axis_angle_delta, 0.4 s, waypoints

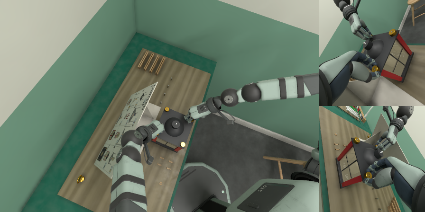R 467 -21 192, 2 6 -100, 33 94 6, 15, tips 11 25 104, 20 52 105, 5 53 105, -8 34 50. L 497 154 191, 1 -7 -100, -18 98 -7, 15, tips 13 -26 104, 20 -53 105, 5 -53 105, -8 -34 50. Base. Camera 388 274 880, 28 -27 -92, -53 -85 8

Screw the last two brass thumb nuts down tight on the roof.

right position: -0.1 0.1 -0.1; rotation: 0.00 0.00 -1.00 47.4; gripper: 0.0; thumb: 0.4 1.4 -0.4; index: -0.1 -0.6 -0.2; middle: -0.1 -0.6 -0.3; ring: 0.0 0.0 -0.1
left position: 0.0 -0.1 0.0; rotation: 0.00 0.00 -1.00 47.7; gripper: 0.2; thumb: 0.0 -1.3 -0.4; index: -0.1 0.5 -0.1; middle: 0.0 0.5 -0.2; ring: 0.0 0.0 -0.1
base: 0.0 0.0 0.0
